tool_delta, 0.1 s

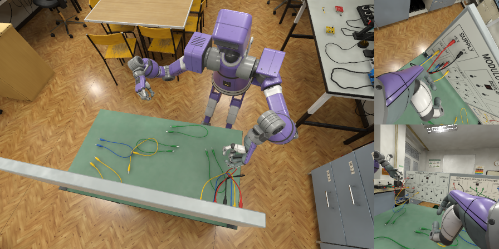R -231 786 615, 48 75 -45, -17 -42 -89, 10, tips 18 30 106, 18 65 108, 6 44 74, -10 40 66. L 113 681 228, -94 35 -2, -30 -77 57, 10, tips 17 -29 107, 18 -65 108, 6 -43 74, -10 -40 66. Base. Camera 1018, -4 87 49, 100 4 0

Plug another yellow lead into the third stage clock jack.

R500500500500500500499t500500500i500500500m500500500r500500500 L482503552506482530500t500500500i500500500m500500500r500500500 B500500500
